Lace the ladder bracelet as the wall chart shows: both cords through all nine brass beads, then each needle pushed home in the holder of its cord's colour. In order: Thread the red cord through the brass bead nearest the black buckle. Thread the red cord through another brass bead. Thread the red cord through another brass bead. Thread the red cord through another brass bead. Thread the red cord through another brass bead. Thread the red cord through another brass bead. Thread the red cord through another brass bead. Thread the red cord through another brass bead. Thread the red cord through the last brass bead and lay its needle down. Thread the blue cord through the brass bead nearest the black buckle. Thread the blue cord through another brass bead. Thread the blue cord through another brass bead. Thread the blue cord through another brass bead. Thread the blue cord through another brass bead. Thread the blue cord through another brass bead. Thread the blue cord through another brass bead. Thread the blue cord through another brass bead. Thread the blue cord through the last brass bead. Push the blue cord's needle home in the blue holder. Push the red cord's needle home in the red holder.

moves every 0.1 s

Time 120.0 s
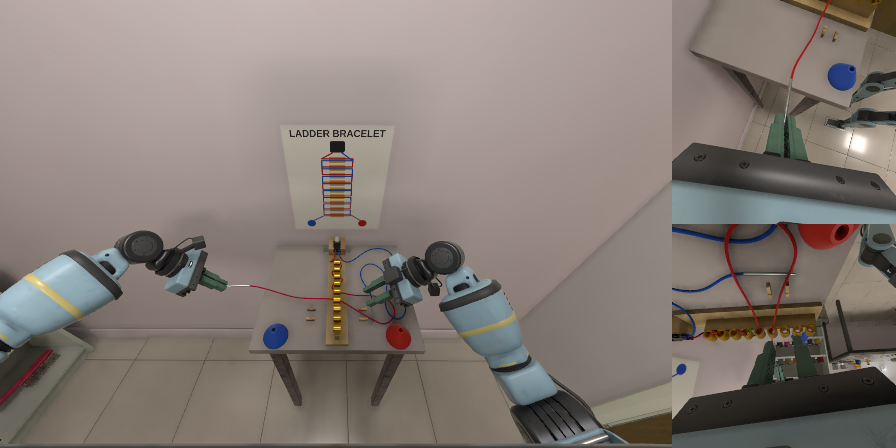C540 R521630329430571500512511401025e588616262 L422632341552584514515507401003e372579260 E500540

L437489505501495508500e486480489
L436488505501495508500e488482491
L437489505502496508500
L436488505502495508500
L437487505502495508500
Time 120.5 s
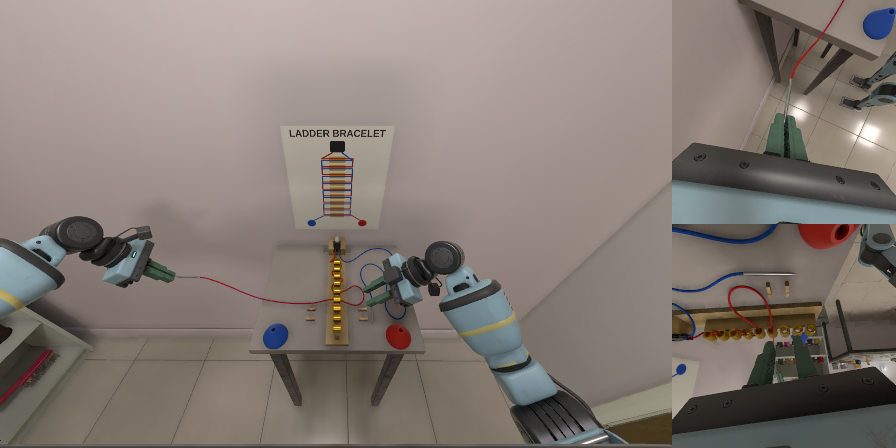C540 R521629329430571500512511401025e588616262 L387625344537590521522513403003e365570255 E500540

L438489504501495508500
L437488505501495508500
L438489505502495507500
L442489505502496506500
L448491504501497506500
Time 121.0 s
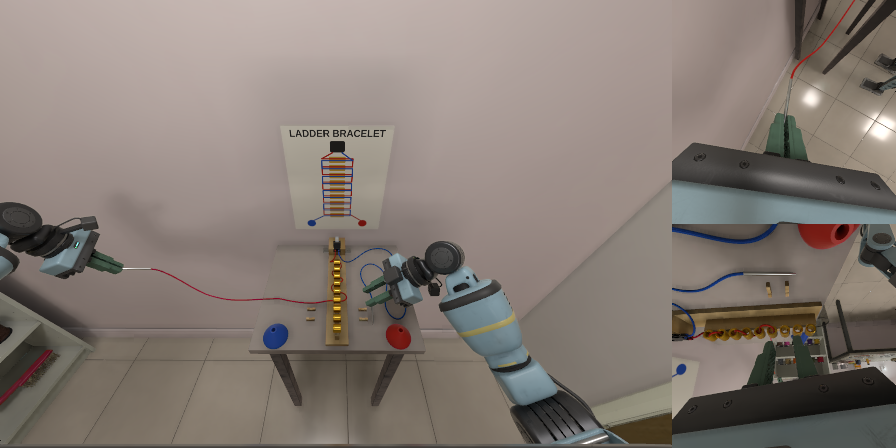C540 R521629329430571500512511401025e588616262 L354619346524594526528518406003e366566258 E500540

L460494504500498504500
L471496504
L482497503501499501500
L491499501
L497500500500500501500
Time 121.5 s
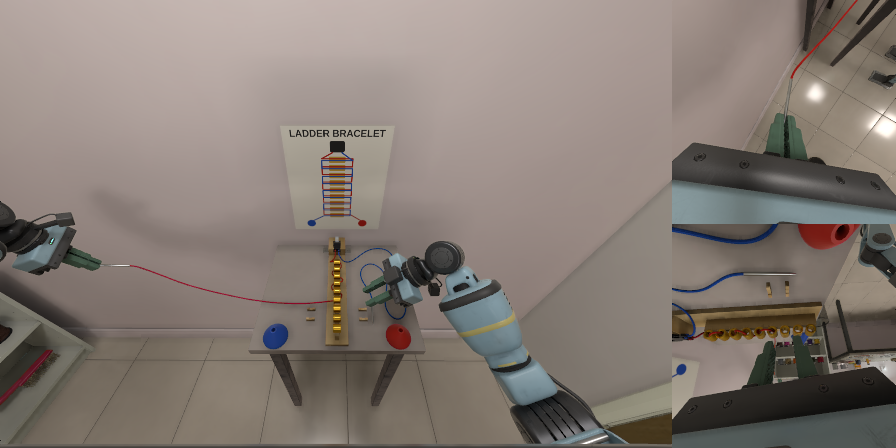C540 R521629329430571500512511401025e588616262 L342618347521594527530520407003e369564266 E500540

hold
hold
hold
L500500500
L503500499500499500500
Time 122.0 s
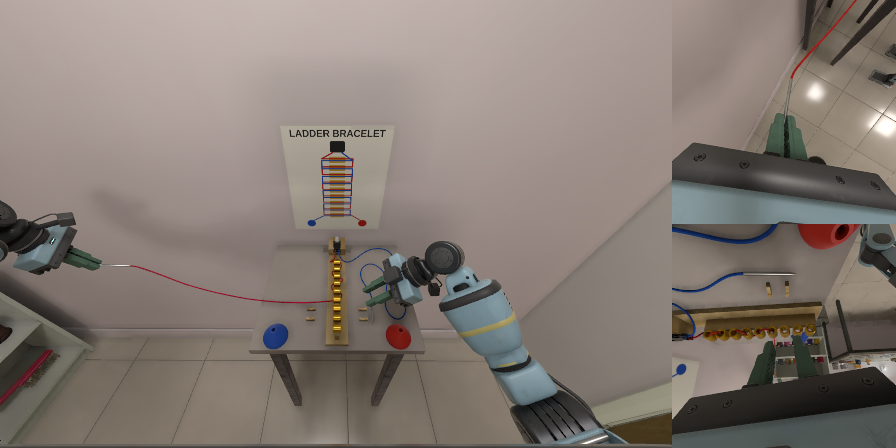C540 R521629329430571500512511401025e588616262 L342618347521594526529520406003e369564266 E500540

L509500497499498499500
L519501494497496498500e491499484
L532501491495493498500
L543502487494490497500
L553503484492488496500
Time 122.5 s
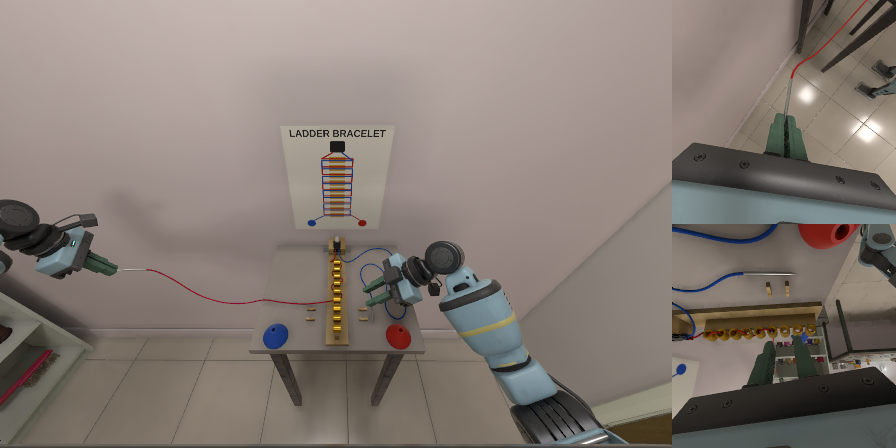C540 R521629329430571500512511401025e588616262 L358618342521595521542511410003e364564256 E500540

L558502483491486496500
L559502483491486496500
L559502482491486495500
L560503482491486495500
L559502483491486496500e501501501
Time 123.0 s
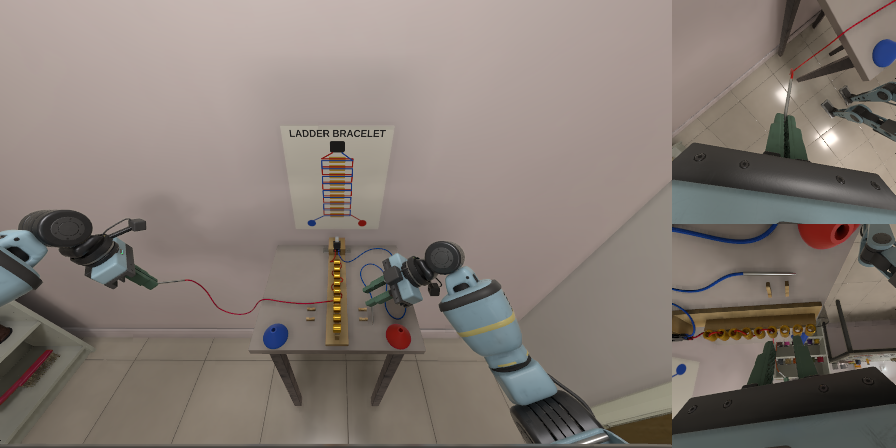C540 R521629329430571500512511401025e588616262 L390620333523597511564493424003e362564250 E500540

L559502483491487496500
R499500500 L560501483491487495500
R498500499501499500500 L560503483491486495500
R494499498503497500500 L559502484491485495500
R488498497505495500500 L560502485490485493500
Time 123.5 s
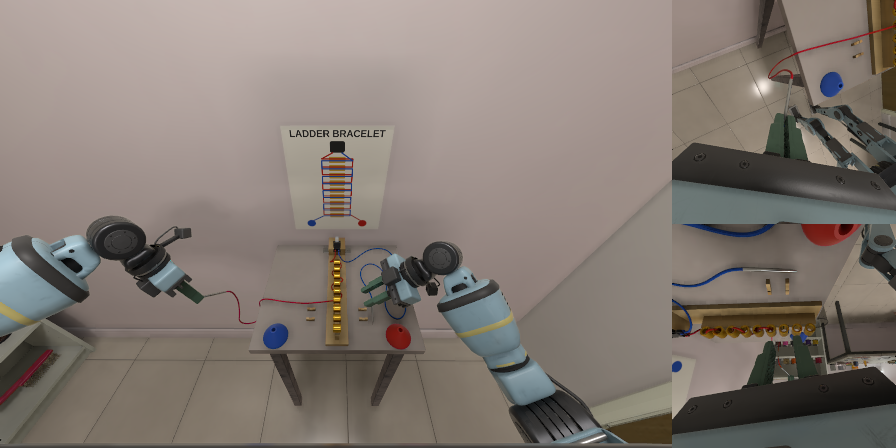C540 R519629328430571500515514402025e587616262 L423621324530595502580476445003e365569256 E500540

R480496496508492500500 L562503487490485490500
R475495494511490500500 L563503489490484486500e513516514
R471494493512488500500 L564503491489482483500
R469494493512487500500 L564503493489481481500
R469494493513487500500 L562503495490482480500
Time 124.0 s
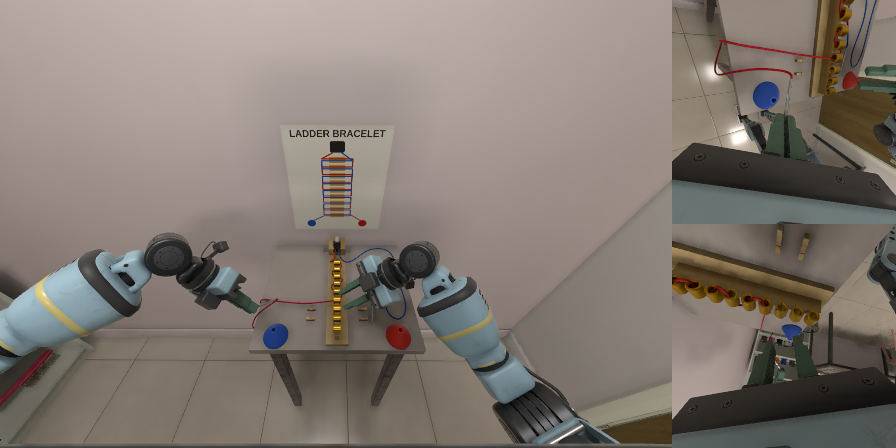C540 R504626325430571500535534412025e582616265 L458623318556583497581444480003e373579263 E500540

R469494493513488500500 L556503497491484482500
R471496494512489500500 L549504499493488486500
R473499494509490500500 L540506500496492491500
R476503496507493500500 L530507501497495495500
R479507497505495500500 L520506502
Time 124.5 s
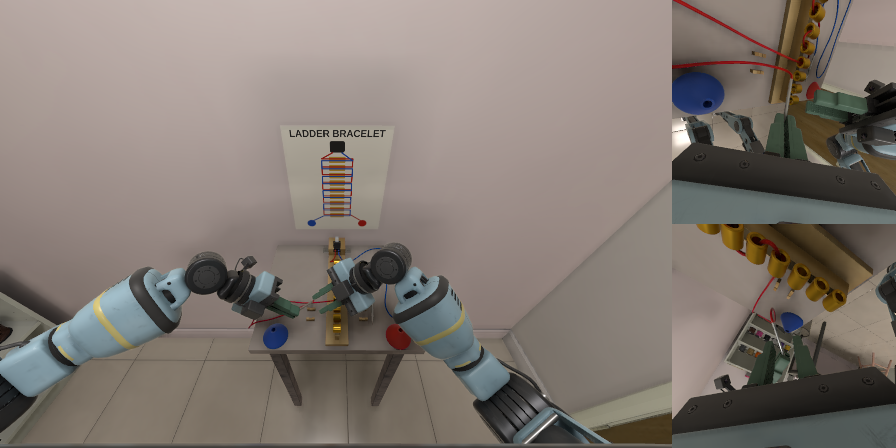C540 R489626322430571500549549428025e575616267 L480625317571570500570429500003e382590266 E500540

R483510499 L512504502
R486511500 L506503501
R490509500 L503502500
R494507500
R497504499
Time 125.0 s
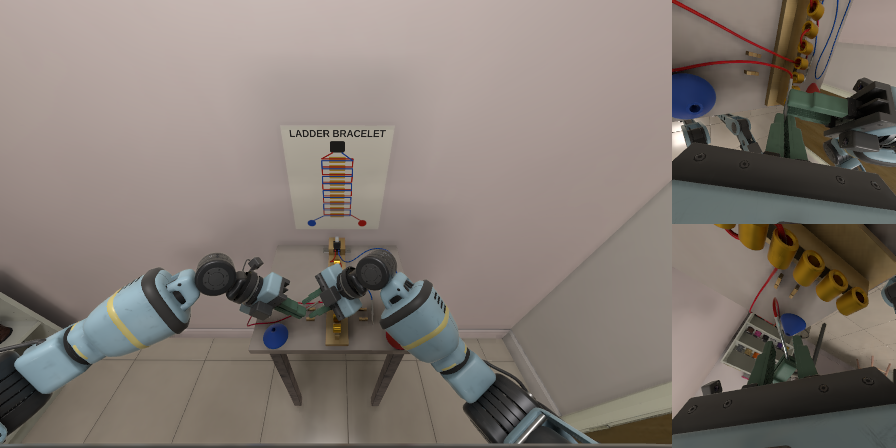C540 R484631322430571500550549429025e570617267 L483626318571570500570429500003e385592267 E500540

hold
hold
hold
hold
R500500500500500500475
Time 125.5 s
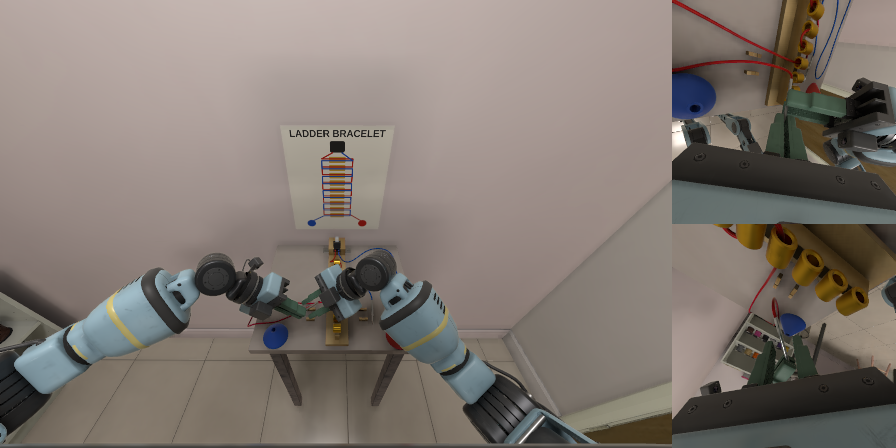C540 R483631321430571500550549429024e570617267 L482626318571570500570429499003e385592267 E500540

hold
hold
hold
hold
hold
L500499500500500500521
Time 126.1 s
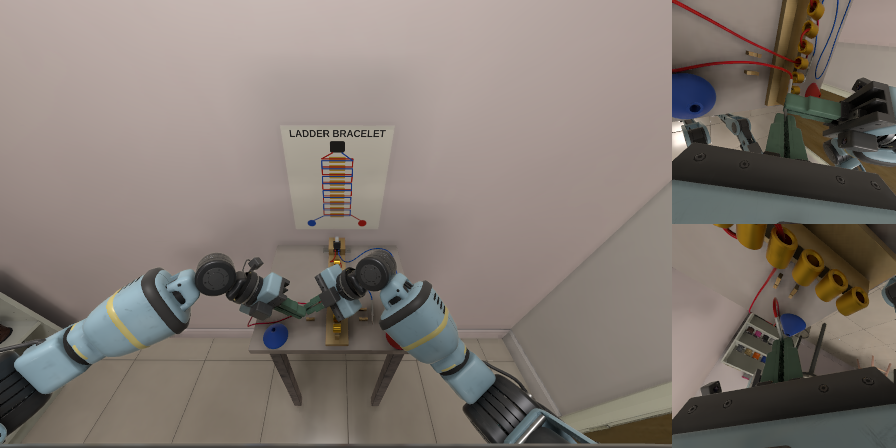C540 R483631321430571500550549429003e570617267 L482626318571570500570429499004e385592267 E500540

hold
L500500500
hold
L499499500
R500499501500499501500 L495496500e495494499
R500499501504496501500 L492493502
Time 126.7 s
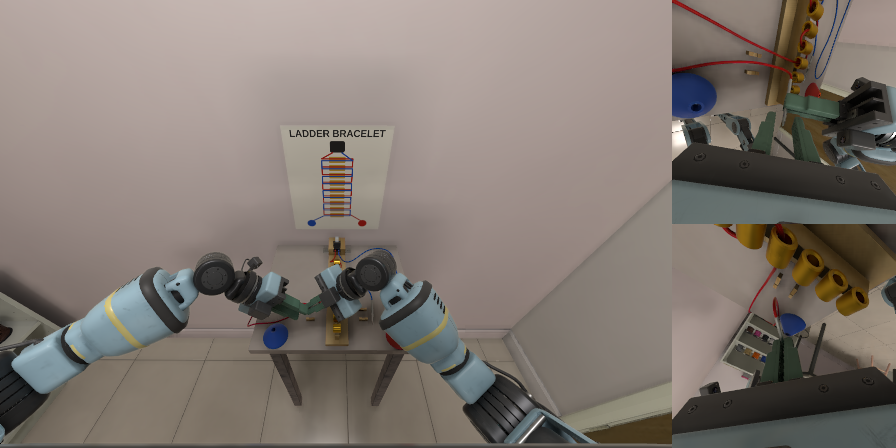C540 R483631322429571500550550429003e570617267 L481626318571570500570429499024e384591267 E500540

R500500500513487500500 L493493509
R500501499523478500500 L495495515
R500500501531470500500 L497496519
R500500501535465500500 L499498519
R501500500536464500500 L501501517
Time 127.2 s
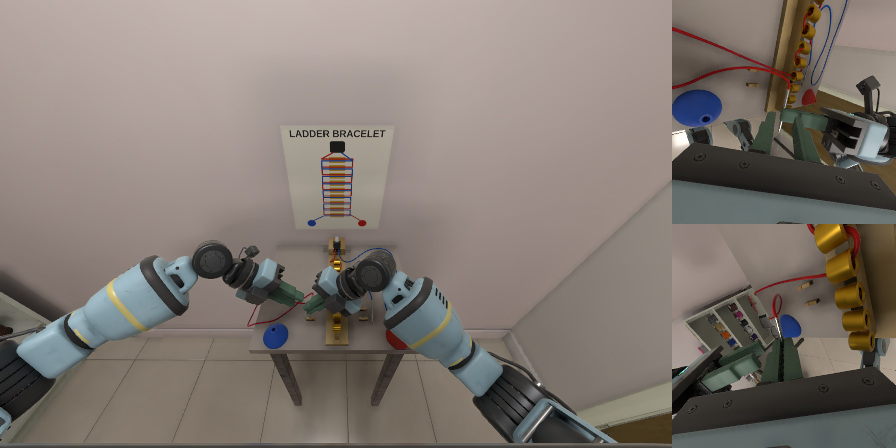C540 R483631322429571501570570484003e575614270 L479623326571570500570429499024e385589271 E500540

R501500500536464500500 L503503512
R500500500536465500500 L505505506
R500499500532468500500 L505506502
R500500500524475500500 L505505500
R500500500516484500500 L504504500
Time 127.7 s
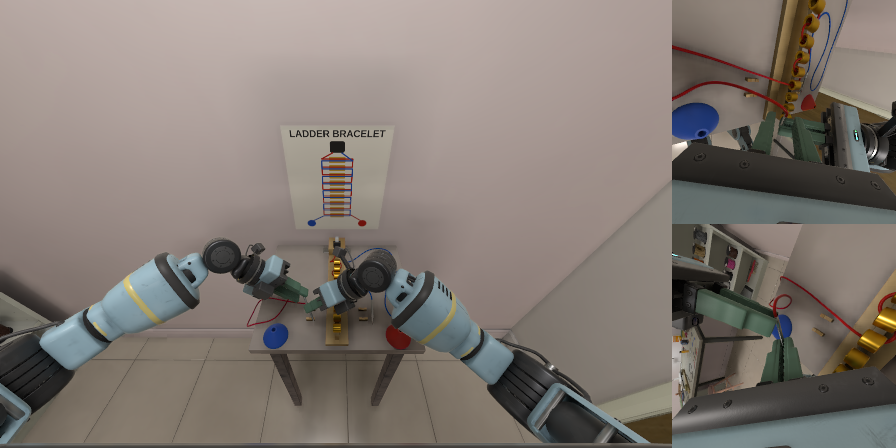C540 R483631322429570500554555564003e581610274 L481625329571570500570429499024e389591273 E500540

R500500500508493500500
hold
hold
R500500500
hold
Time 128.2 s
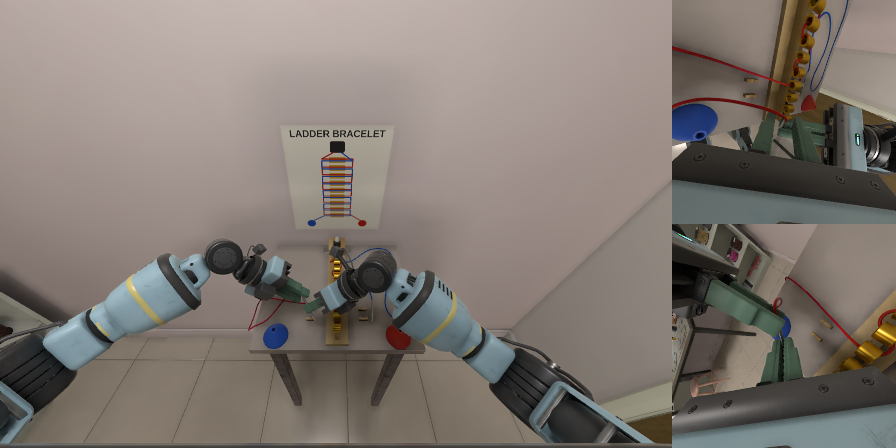C540 R483631322429570501550550571003e582609275 L482626329571570500570429499024e389591273 E500540

L500500500501500500476
hold
hold
hold
hold
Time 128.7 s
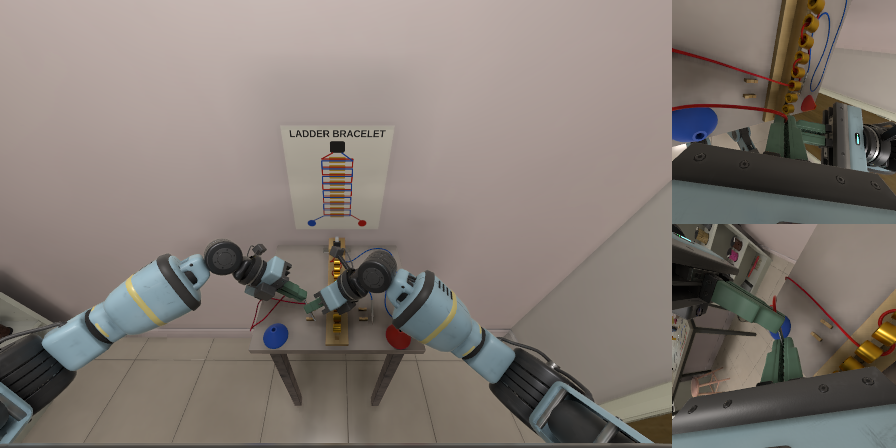C540 R483631322429570501550550571003e582609275 L482626329571570500570429499003e389591273 E500540

hold
R500500500500500500523
hold
hold
hold
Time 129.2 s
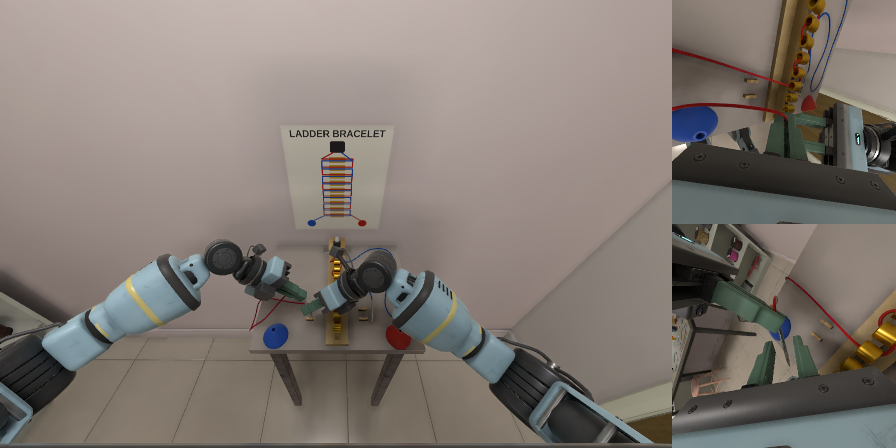C540 R483631322429570501550550570026e582609275 L482626329571570500570429499003e389591273 E500540

hold
R502498500
R505496500 L500500500499499500500
R510494501502497500500 L500501500497496500500
R516494502505494500500 L499503500493493500500
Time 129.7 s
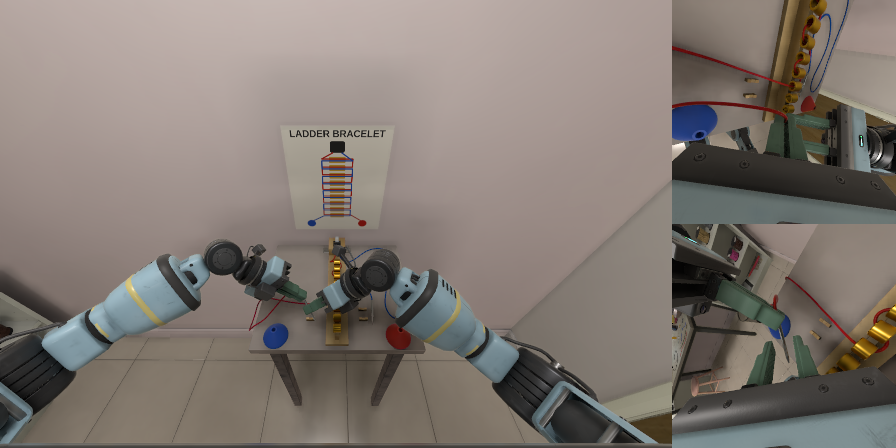C540 R486629322429570500549549572026e584609275 L482626329571570501570429502003e389591273 E500540

R524496505510491500500 L498505500488488500500
R529498506514487500500 L497507500483483500500
R532502508517483500500 L497508501480479500500
R531508509518481500500 L497509501478478499500
R528513508517482500500 L497510500476477499500e499501499
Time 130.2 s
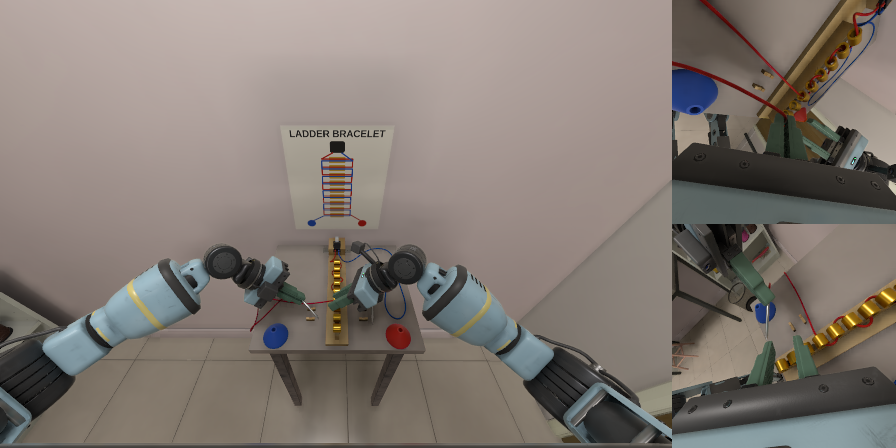C540 R501630325428570500527527592026e595605273 L480630329571570501562437546003e389593271 E500540

R523516506515485500500 L497511500476476500500
R519520504513487500500 L498512501476476500500
R515522503511489499500 L500513501476476500500
R511520503508492499500 L501514501476476500500
R508516502506494500500 L501514501476476500500
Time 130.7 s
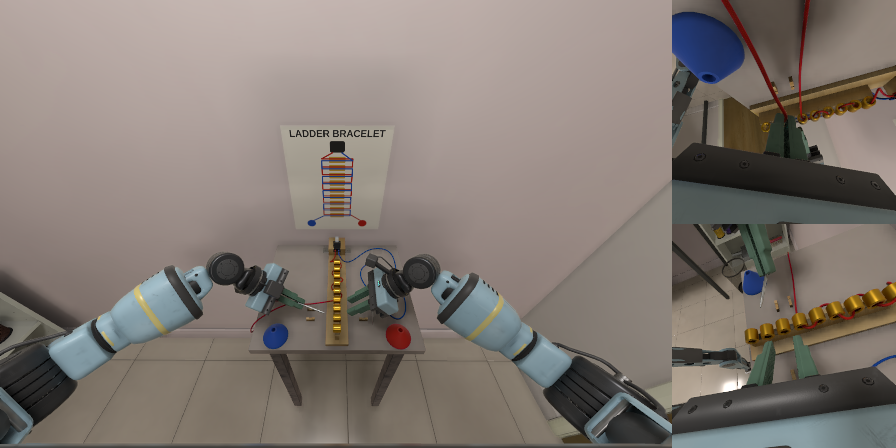C540 R511640328429570500505505600026e600605270 L480637329571570500530469590003e390594271 E500540

R506512501504496500500 L502512500479479500500
R504507501503497500500 L502511500482482500500
L501508501487487500500
R500501500 L500505501492492500500
L500502500496496500500
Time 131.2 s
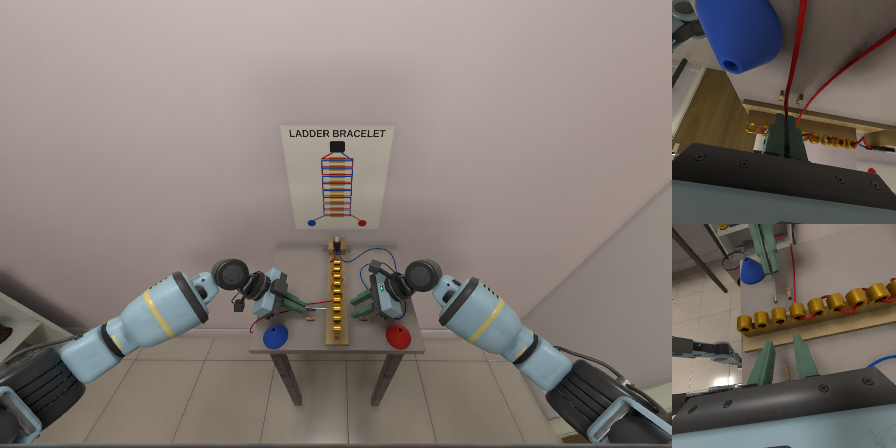C540 R512644328429570500500501600026e601606269 L480642330571570500502498600003e392596270 E500540

hold
L500500500
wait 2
L501500500
R498499500 L503500500
R496499500 L507500500
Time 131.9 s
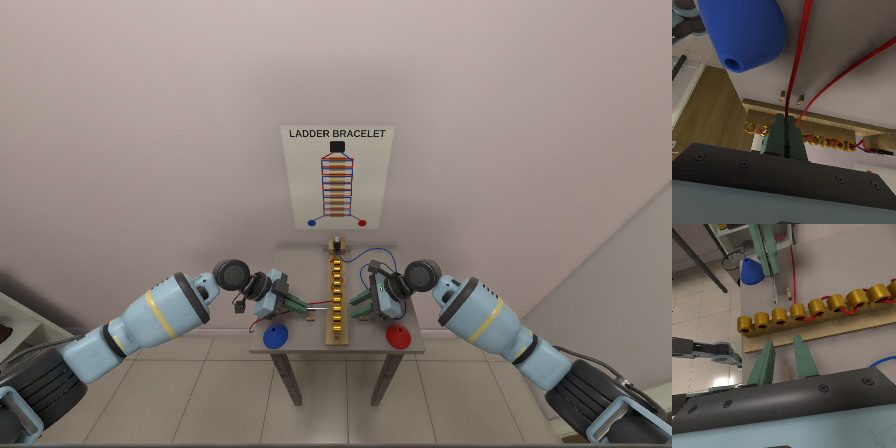C540 R512643328429570500500501600026e600606269 L481642330571570500501499600003e392597270 E500540

R495500500 L511500501
R495500500500501499500 L515500501
R495500501 L517500500
L518500499
R498500500 L518500499e509500507
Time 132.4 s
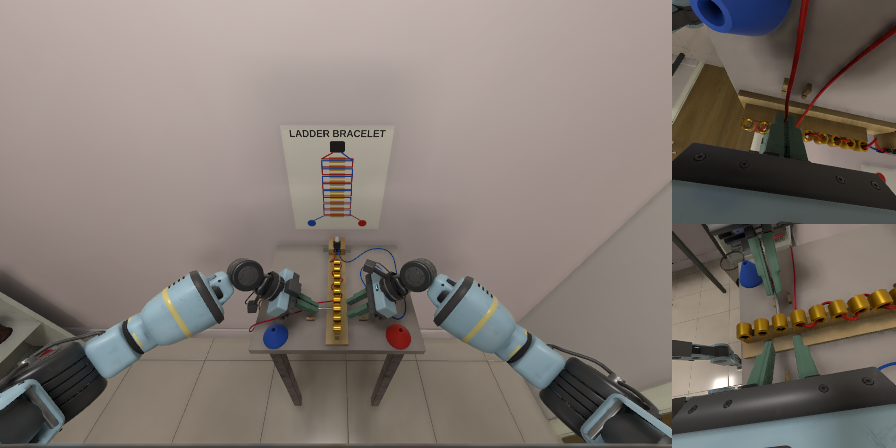C540 R510643328429571500501501600026e599606270 L490642330571570500501499600003e397598273 E500540

L518500500
L517500501
L513500500
L509499500
L504500500
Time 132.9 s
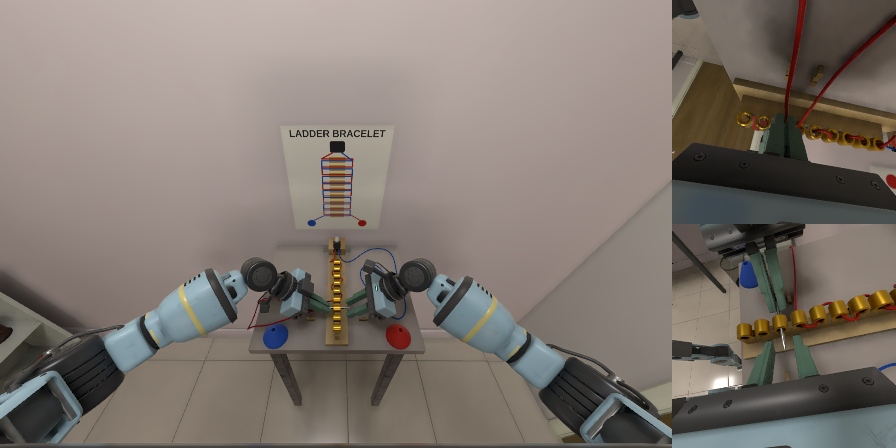C540 R509643328429571500501501600026e599606270 L497642330571570500501499600003e402599276 E500540

hold
hold
hold
R500500500500500500474
hold
hold
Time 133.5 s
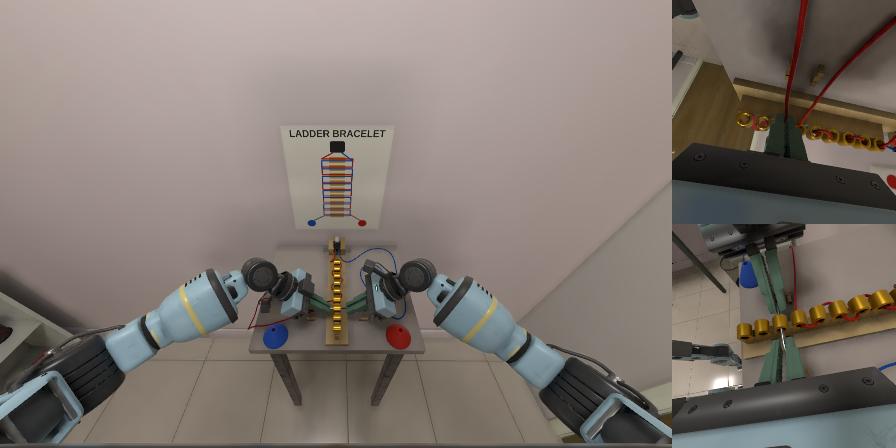C540 R509643328429571500501501600004e599606270 L497642330571570500501499600003e402599276 E500540

hold
hold
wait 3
L500500500500499500522
hold
L500500500500500500500
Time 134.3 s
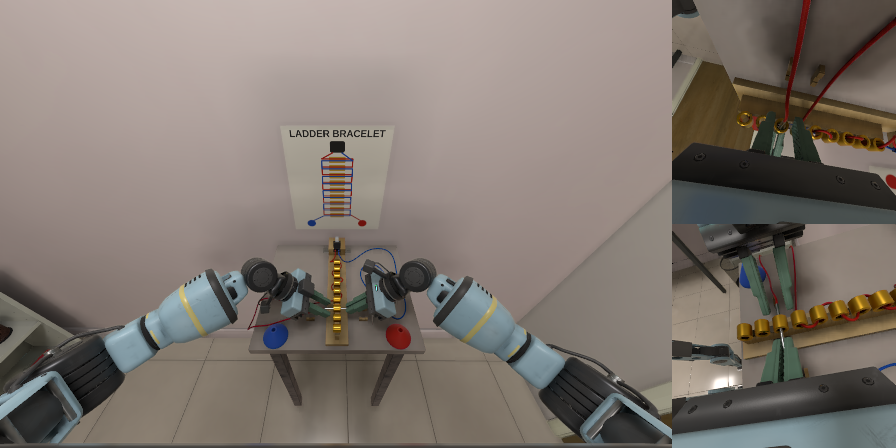C540 R509643328429571500501501600003e599606270 L497642330571570501500499600025e402599276 E500540

hold
R502500500 L500499500
R507500500 L499496500
R515500500 L496492500
R525499501 L492488499500501500500
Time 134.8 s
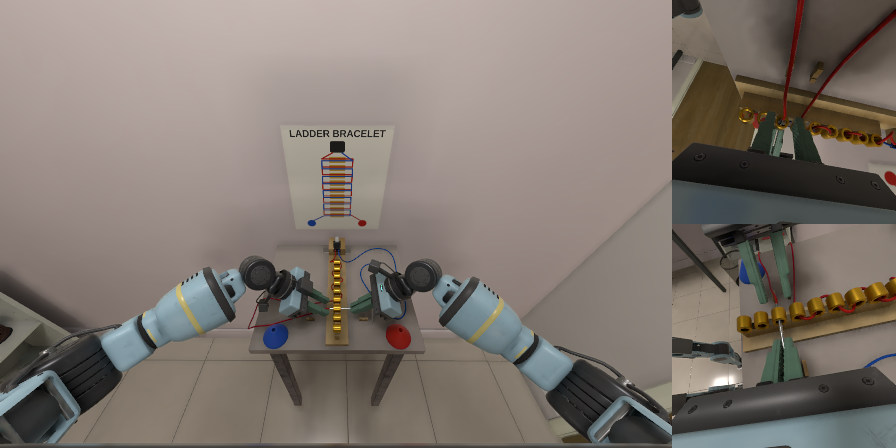C540 R514643328429571500501500600003e601606269 L496640330571570500501499600025e401598276 E500540

R536498501500500499500 L488484496501502500500
R546497502501501498500 L484481493503503500500
R554494504501503496500 L482481490505505500500
R559491505501504494500 L481483489506507500500
R562489507501504493500e532477489 L483487490506506500500
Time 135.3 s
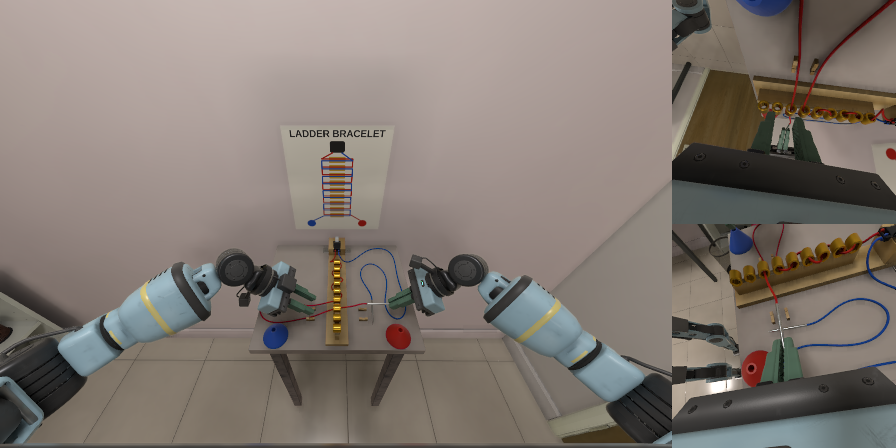C540 R542640330435576505506499600003e616599262 L487630325571570500509491599025e392594273 E500540

R563489508501504492500e530475489 L488492492504505500500
R564488509502505492500 L493495494502503500500
R563488508502505492500
R565488507501505492500 L499500499
R564487508501505492500
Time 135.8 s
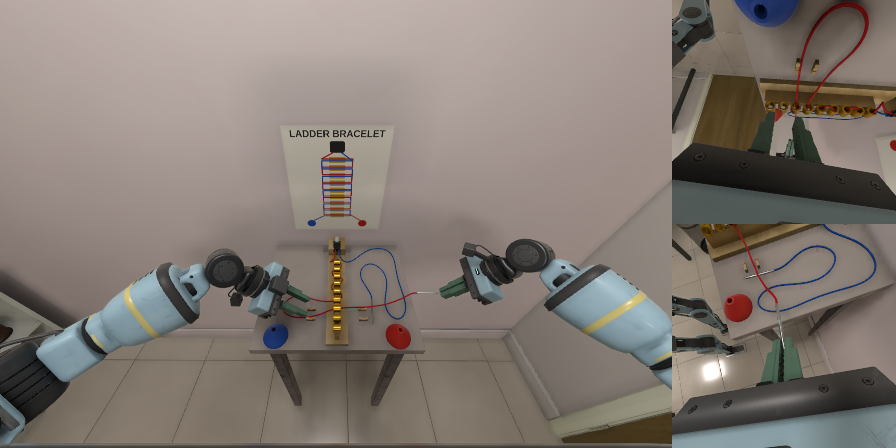C540 R577634335447584512514494599003e630587256 L484629323571570500512488599025e388592271 E500540

R564488508502505491500
R563488508502505491500
R564488508502505492500
R565487508502505492500
R564488507501505492500
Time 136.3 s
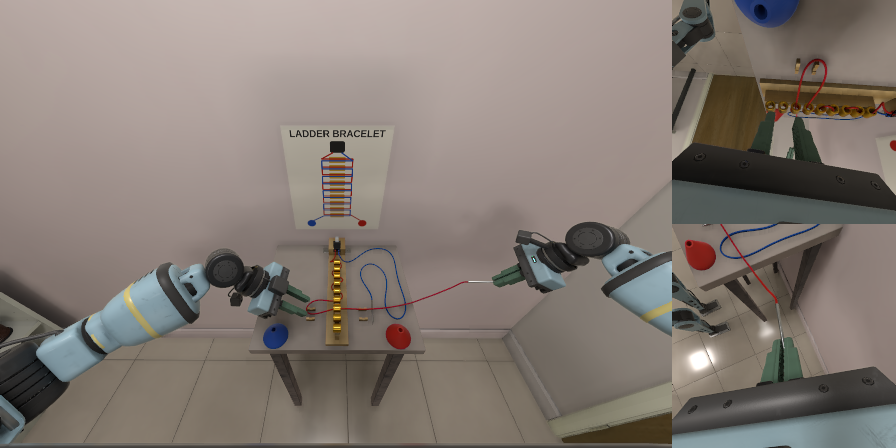C540 R612627339462591520522488597003e637577251 L484629323571570500512488599025e388592271 E500540

R564487507501505492500
R563487508502505492500e504486503
R559489508502505492500e502487506
R553491507501504494500
R543493505501502496500
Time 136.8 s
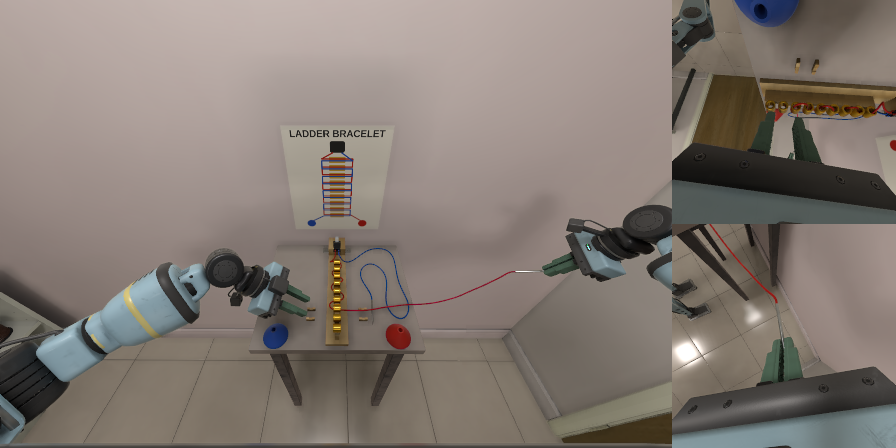C540 R644621343476594524528483595003e638570254 L484628323571570500512488599025e388592271 E500540

R531495504501501497500
R519497503500501498500
R510499502
hold
hold
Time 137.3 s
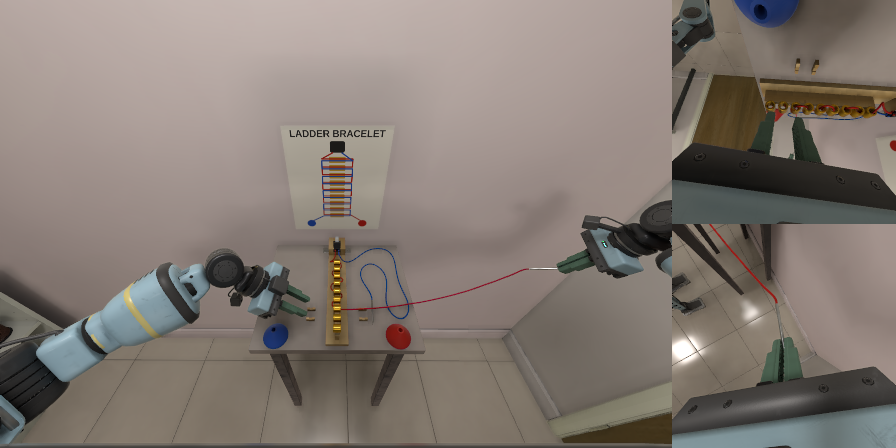C540 R652620344478594525528482594003e636569258 L484629323571570500512488599025e388592271 E500540

hold
hold
hold
R494500498499502501500
R486500495498504501500
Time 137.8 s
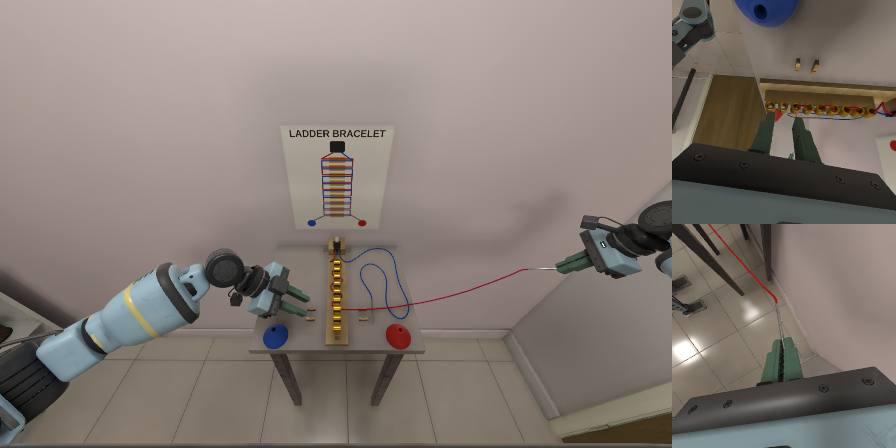C540 R650620343478594524530483594003e637569257 L484629323571570500512488599025e388592271 E500540

R474501491495507502500
R462501488493510503500
R451501485491513504500
R445502482490515505500
R441502480489516506500
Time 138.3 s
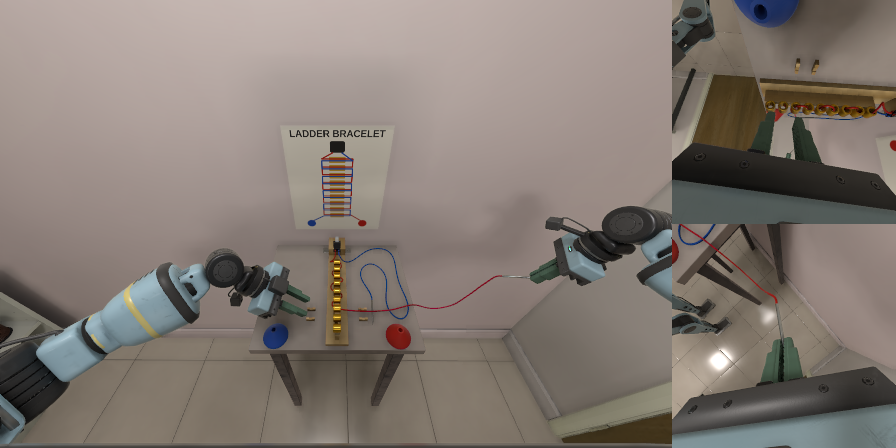C540 R626621335476596515551499586003e640570250 L484629323571570500512488599025e388592271 E500540

R440502480489517506500e502501495
R440502480489517506500
R440501481489516506500
R440501481489516506500 L501499501501501500500
R440502481489516506500 L502499501501502500500
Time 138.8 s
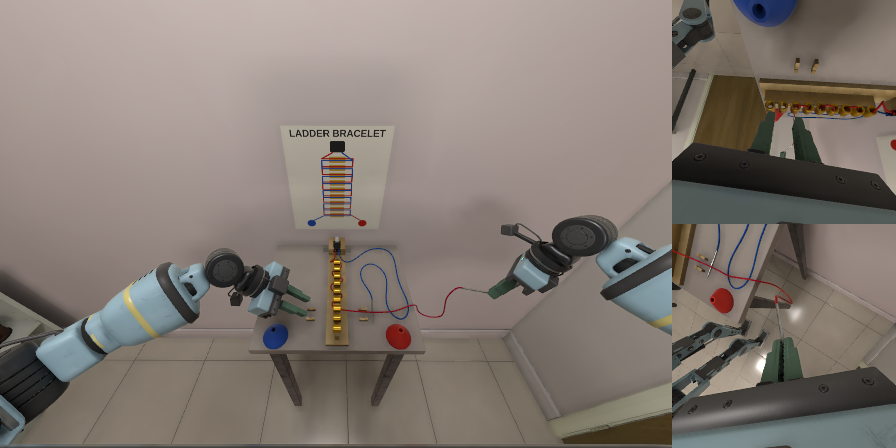C540 R593621324470595505574520564003e639573250 L484628323571570499513487598025e388592271 E500540

R439502482489517507500 L507499500503503500500
R438502484489517508500 L514498500506505500500
R438503487489517511500 L521496499509509500500
R437503490489518514500 L526494499511511500500
R436503493488518517500 L531494500512512500500e519500515
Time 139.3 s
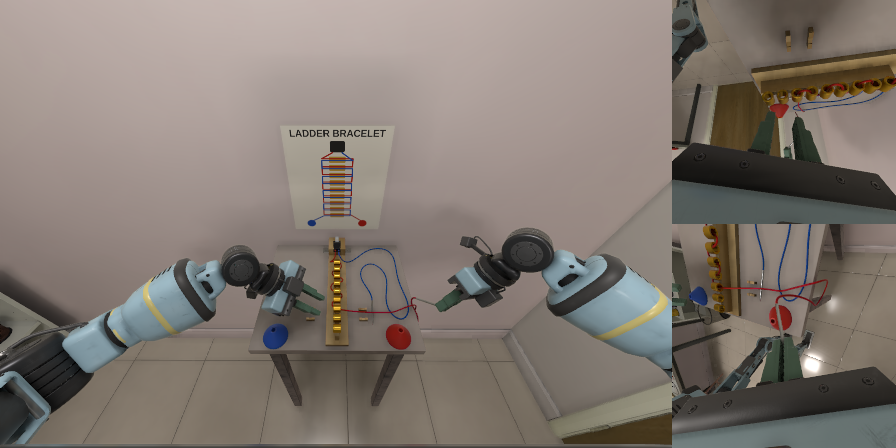C540 R559623317452588498583546531003e631583256 L494626323571570499527473592025e393593275 E500540

R437503495488518518500 L532494500513513500500
R440503496490517516500 L532494500513513500500
R445504497492514514500 L531495499513513500500
R454505499494510510500 L530497499512512500500
R464507501496507507500 L527500500509509500500
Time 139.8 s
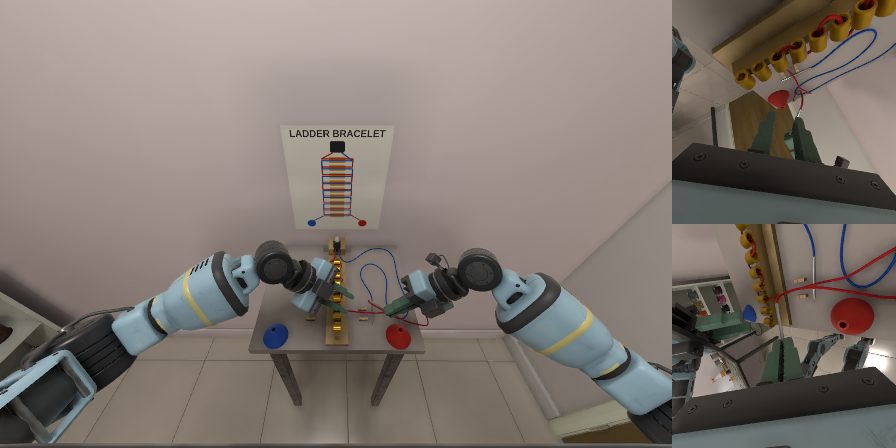C540 R529625316431573499573569501003e620597260 L511624323571571499547453575025e405594283 E500540

R474507501e487509506 L523505501506506500500
R483506501500501501500 L520509500504504499500
R491503502 L516511500
R495502501 L511510499
L507507500
